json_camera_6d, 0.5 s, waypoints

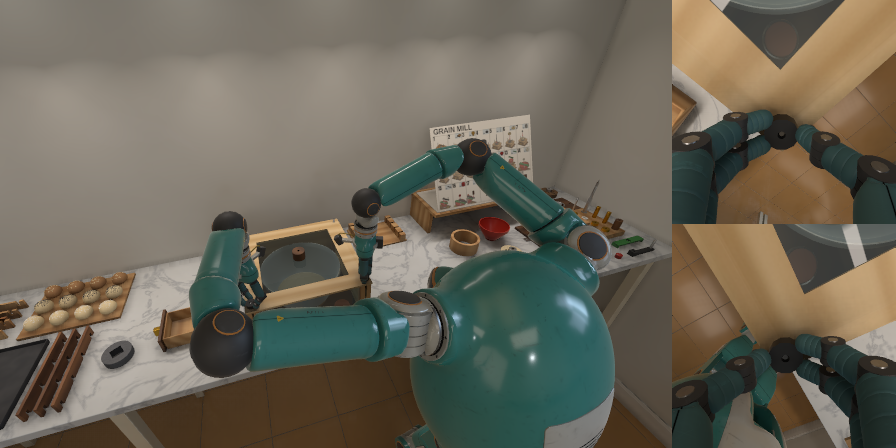R 81 143 893, 3 83 56, 13 -56 82, 19, tips 0 -19 145, 12 17 146, -12 17 147. L -223 202 826, 5 83 55, 84 26 -47, 18, tips 0 18 145, 12 -17 147, -12 -18 147. Base. Camera 1687, -4 -83 -56
{"right": {"position": [0.081, 0.143, 0.893], "rotation": [-0.990, -0.048, 0.130, 0.135, -0.559, 0.818], "gripper": 0.019, "thumb": [0.000, -0.019, 0.145], "index": [0.012, 0.017, 0.146], "middle": [-0.012, 0.017, 0.147]}, "left": {"position": [-0.223, 0.202, 0.826], "rotation": [0.538, -0.488, 0.687, 0.842, 0.264, -0.471], "gripper": 0.018, "thumb": [0.000, 0.018, 0.145], "index": [0.012, -0.017, 0.147], "middle": [-0.012, -0.018, 0.147]}, "base": [0.000, 0.000, 0.000]}

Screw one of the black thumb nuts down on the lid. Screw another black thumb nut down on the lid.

{"right": {"position": [0.081, 0.142, 0.892], "rotation": [-0.666, -0.398, 0.631, 0.745, -0.397, 0.536], "gripper": 0.025, "thumb": [0.000, -0.023, 0.145], "index": [0.012, 0.021, 0.146], "middle": [-0.012, 0.021, 0.147]}, "left": {"position": [-0.224, 0.202, 0.825], "rotation": [0.959, -0.187, 0.212, 0.279, 0.519, -0.808], "gripper": 0.025, "thumb": [0.000, 0.022, 0.146], "index": [0.012, -0.021, 0.147], "middle": [-0.012, -0.021, 0.147]}, "base": [0.000, 0.000, 0.000]}
